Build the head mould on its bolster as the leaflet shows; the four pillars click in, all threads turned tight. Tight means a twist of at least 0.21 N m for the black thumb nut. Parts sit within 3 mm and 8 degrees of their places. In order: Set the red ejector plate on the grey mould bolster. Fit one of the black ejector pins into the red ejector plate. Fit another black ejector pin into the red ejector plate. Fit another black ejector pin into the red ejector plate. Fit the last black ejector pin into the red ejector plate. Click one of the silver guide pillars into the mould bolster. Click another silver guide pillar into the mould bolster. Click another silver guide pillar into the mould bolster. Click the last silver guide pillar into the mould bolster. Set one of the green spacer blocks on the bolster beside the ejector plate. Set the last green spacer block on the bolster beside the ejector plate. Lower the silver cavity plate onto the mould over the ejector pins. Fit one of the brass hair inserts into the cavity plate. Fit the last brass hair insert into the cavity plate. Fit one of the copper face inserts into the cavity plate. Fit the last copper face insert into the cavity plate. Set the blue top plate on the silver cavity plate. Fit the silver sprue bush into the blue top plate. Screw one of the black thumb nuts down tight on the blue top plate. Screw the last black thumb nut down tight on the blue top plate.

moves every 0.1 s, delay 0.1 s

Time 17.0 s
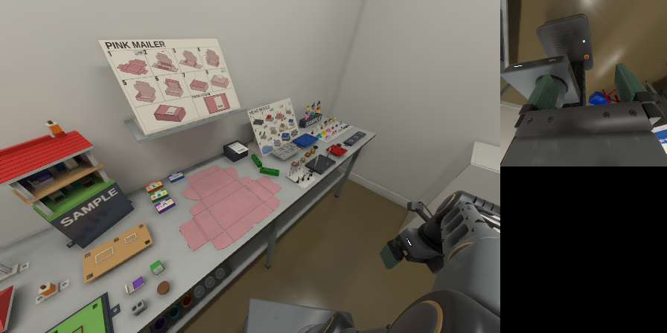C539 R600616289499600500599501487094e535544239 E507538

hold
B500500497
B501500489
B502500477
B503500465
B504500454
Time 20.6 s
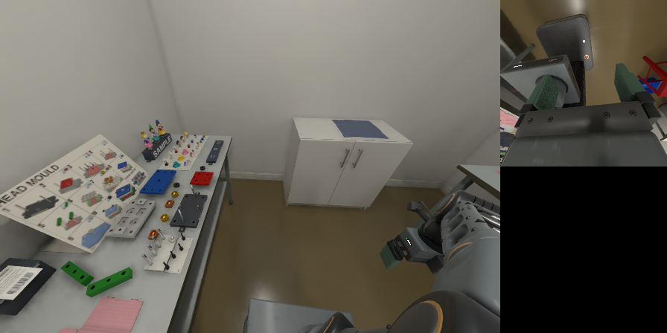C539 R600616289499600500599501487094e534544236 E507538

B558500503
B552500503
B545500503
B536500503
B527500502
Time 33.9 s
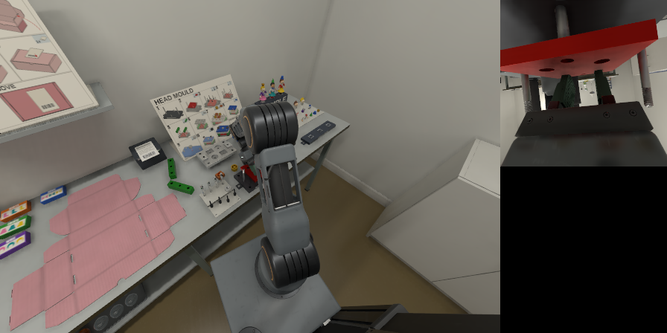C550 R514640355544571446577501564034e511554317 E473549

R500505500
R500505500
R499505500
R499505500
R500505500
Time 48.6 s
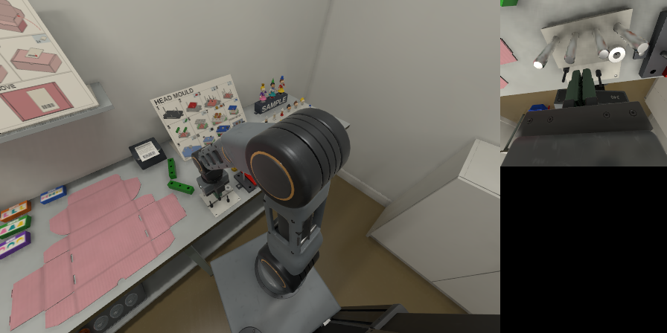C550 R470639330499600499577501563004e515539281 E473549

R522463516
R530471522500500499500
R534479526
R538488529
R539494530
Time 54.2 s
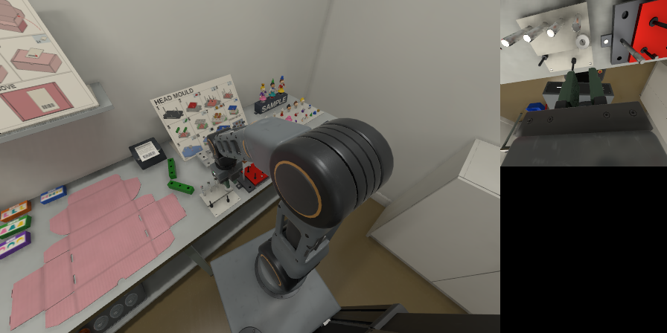C550 R480632334500600500577500564020e522538274 E473549

R491520492
R496513496
R499507499
hold
hold
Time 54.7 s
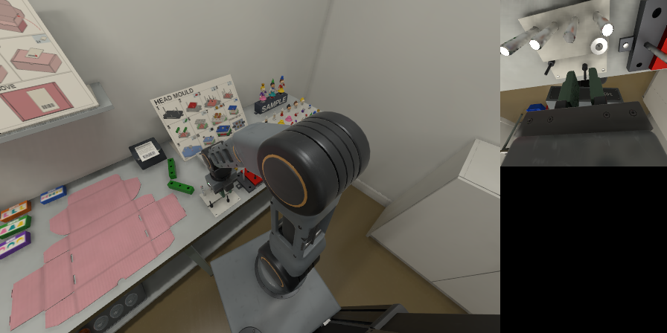C550 R477639331500600499577500564020e519538278 E473549

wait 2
R500504500
R500508500
R500513500
R500516500
R500513500
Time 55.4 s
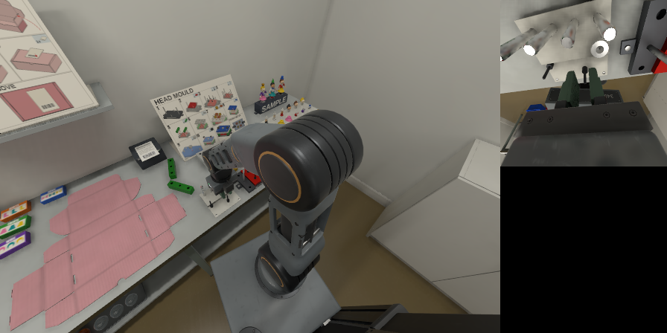C550 R477643331500600499577500563020e517538280 E473549

R500508500
hold
hold
R500500500500500501480
hold
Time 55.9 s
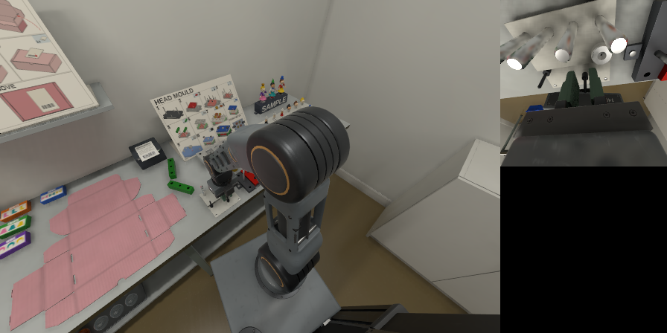C550 R477647331500600499577500563020e516539282 E473549

hold
hold
hold
hold
hold
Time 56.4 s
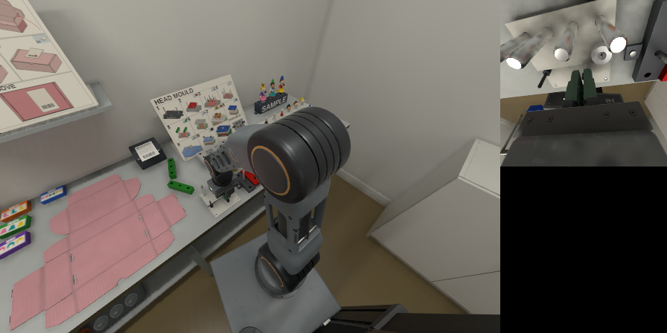C550 R477647331499600499577501563004e516539282 E473549

hold
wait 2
R500492500
R501483501
R502471503
R505462506
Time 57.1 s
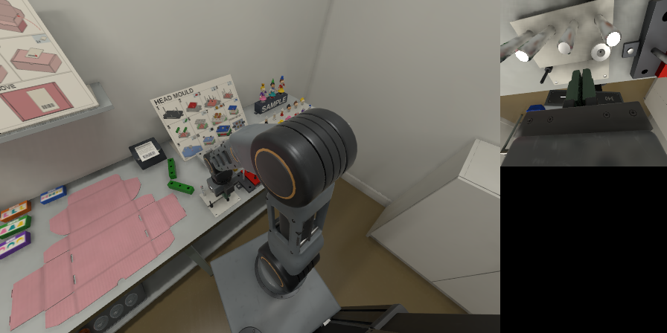C550 R477643331499600499577501563003e517538280 E473549

R510457514
R515457522
R521465531
R526475538
R530486543
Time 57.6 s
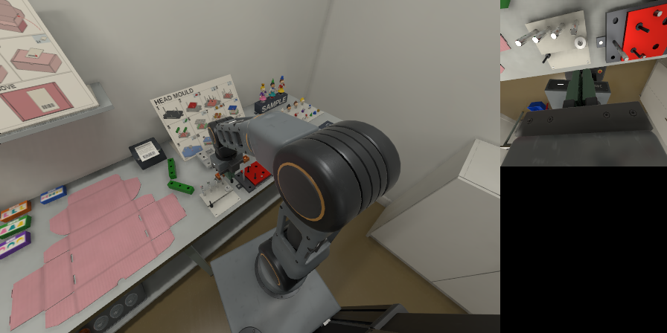C550 R483622341498600499577502564003e523537274 E473549

R531495545
R531504544
R530511543
R526523538
R521534531501501499500
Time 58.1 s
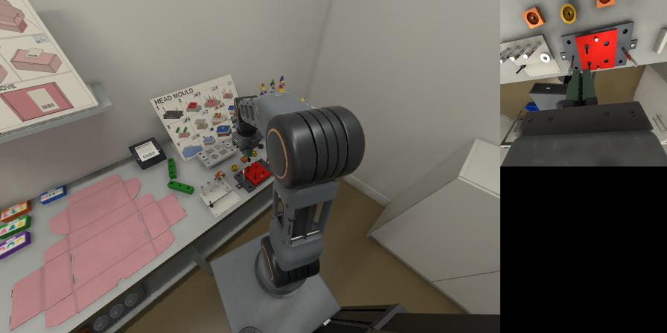C550 R500620364498600499577502564003e520539287 E473549

R514539520
R507537510
R502528503
R500517501
R500508500
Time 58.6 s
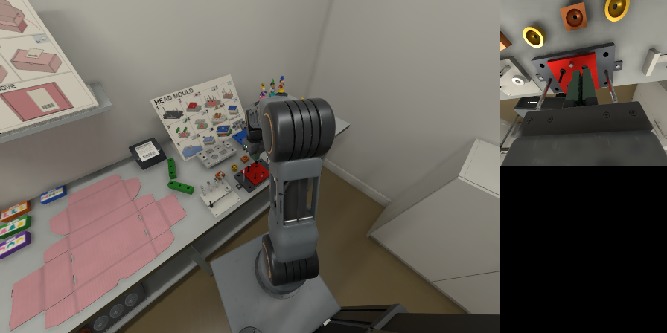C550 R506637373499600499578501563003e520544301 E473549

hold
hold
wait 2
R499501500
R499503500
R500505500
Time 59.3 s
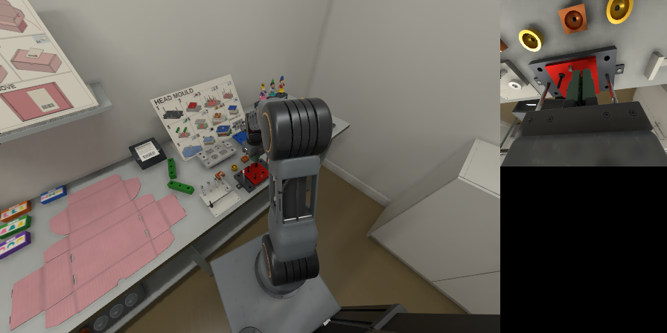C550 R506640373499600500578501563003e519544302 E473549

R500505500
R500504501
R500505501
R500505500
R500506499
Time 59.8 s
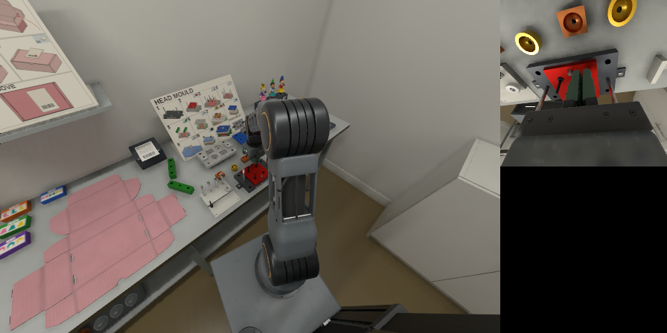C550 R506642373499600500578501563003e519545304 E473549

hold
hold
hold
R500500500500500501514
hold
hold
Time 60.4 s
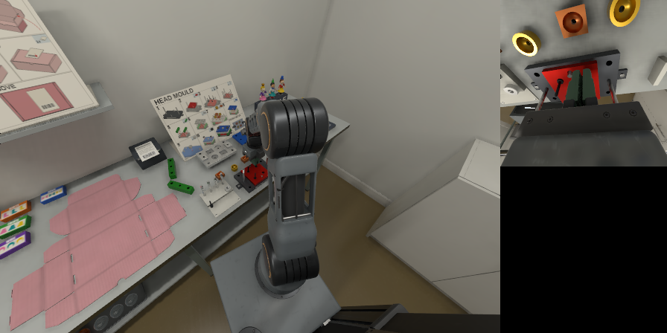C550 R506644373499600500578501563003e519545304 E473549

hold
hold
hold
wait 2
R500494501
R500487500
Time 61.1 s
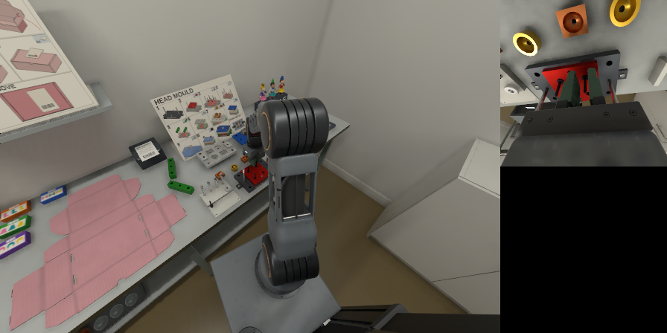C550 R506644373498600500578502563017e519545304 E473549

R499476499
R496469496
R488468487
R480472478
R472481471499499499500
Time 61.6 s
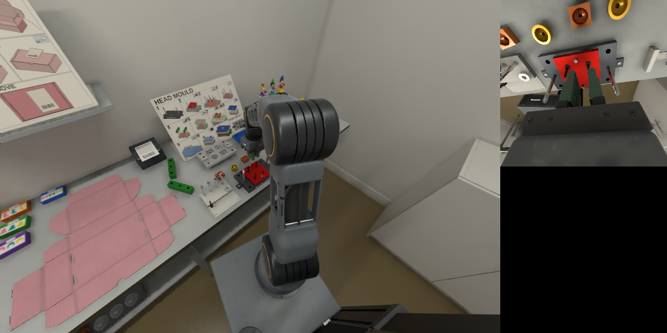C550 R504631371498600500578501563017e520542296 E473549

R468489466
R466496464500500500500
R466499463
R466503463
R466505463499500500500
